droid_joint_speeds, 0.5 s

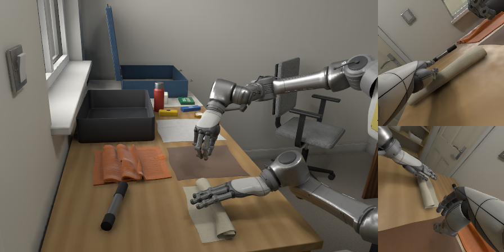R joints 45 56 -43 109 65 -58 10, 677 -208 83, 6 6 -100, 71 70 8, 26, tips 15 29 134, 26 71 135, 7 72 135, -11 43 71. L joints 52 30 -77 101 -3 -76 91, 682 10 -3, 36 -2 -93, -93 4 -36, 39, tips 31 -105 101, 29 -155 105, 5 -166 110, -19 -157 105. Torso joints 642. Base. Camera 990 695 551, -24 -90 -36, -97 24 5

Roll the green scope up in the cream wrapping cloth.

[0.00, 0.00, 0.00, 0.00, 0.00, 0.00, 0.00, 0.75, 0.000, 0.000, 0.000, 0.000, 0.000, 0.000, 0.000, 0.000, 0.000, 0.000, 0.000, 0.000, -0.02, -0.01, -0.01, -0.02, -0.03, 0.02, 0.01, 0.62, 0.000, 0.000, 0.000, 0.000, 0.000, 0.000, 0.000, 0.000, 0.000, 0.000, 0.000, 0.000, 0.000, 0.000, 0.000, 0.000]
